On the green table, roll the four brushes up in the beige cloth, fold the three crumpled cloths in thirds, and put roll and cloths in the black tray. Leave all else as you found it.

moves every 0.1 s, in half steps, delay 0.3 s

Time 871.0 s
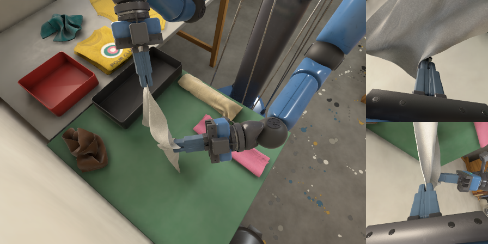C563 R479596326514575436593512534002e504605414 L494618299401510487516566427002e602612369

R492504493505494513500 L503492494472506479500
R492502493505496513500 L503492494473506480500
R490502494505496513500 L505492493473506480500
R490502494505494513500 L505492493472508479500
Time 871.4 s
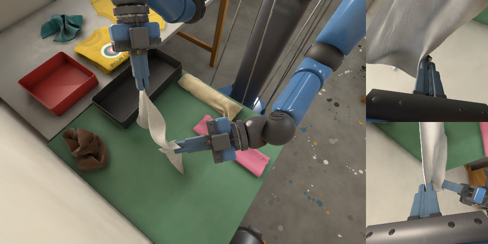C563 R477596324508578438590520538002e503604411 L495616297404523487523546414002e601612368

R492502493503494514500 L505492493474508478500
R491504491503496514500 L503494494475508479500
R491504491504496511500 L503492494476508481500
R492502493504496511500 L505492493478506480500
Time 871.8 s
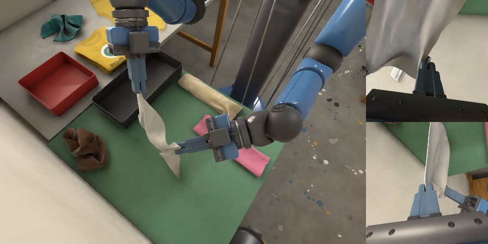C563 R474597323503581442586528542002e503603409 L496614295407535486523524406002e599611365

R493502495504496511500 L505492493478506480500
R490502494504494511500 L502492492478508480500
R490504494504494511500 L502492492477510478500
R489504492504496511500 L502490492479510477500
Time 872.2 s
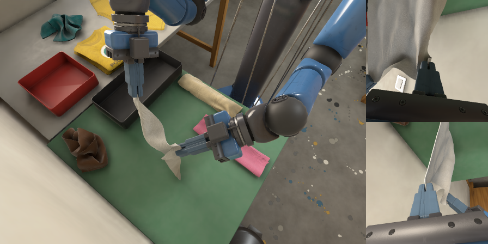C563 R472598321497583444582534546002e504602407 L497613294413546484520503402002e597610363

R491504491505496513500 L504490491478510476500
R489502492505494513500 L506492490477510474500
R488502491505494513500 L503490489477510474500
R488504491505494513500 L503488489477512474500
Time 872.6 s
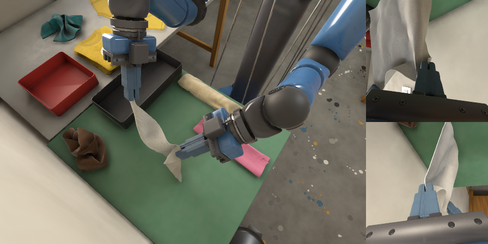C563 R470599320491584447577540550002e504601405 L498611292420557481512484402002e593609359

R488506491505494513500 L503488489477512474500
R488504491505496513500 L503490489477512474500
R490504490507496512500 L503490489478512473500
R491504491507494512500 L505488488481512474500
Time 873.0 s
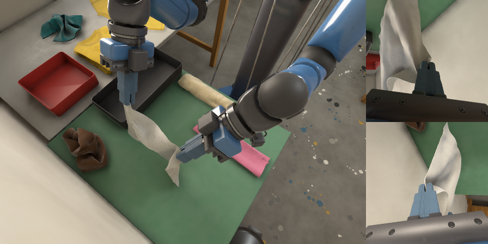C563 R468600317485585450570545555002e504600403 L499609289431568476498465406002e588606356

R489504492505494513500 L503488489481512474500
R489504492504494511500 L503490489481510474500
R489502492504494511500 L503492489482510476500
R489504492506496511500 L501490490485510476500
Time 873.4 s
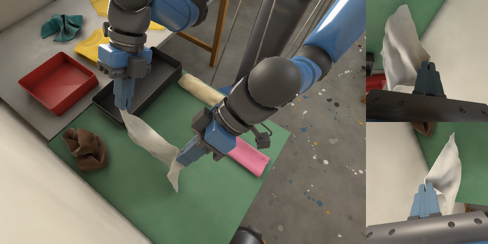C563 R465601315479586453563548560002e504599401 L500607287443577470481453414002e583603352

R491504491505496509500 L501490490485510476500
R492502493503496510500 L504492491486508478500
R494502494503496510500 L502492492488508482500
R494502494504496507500 L503492494491506484500
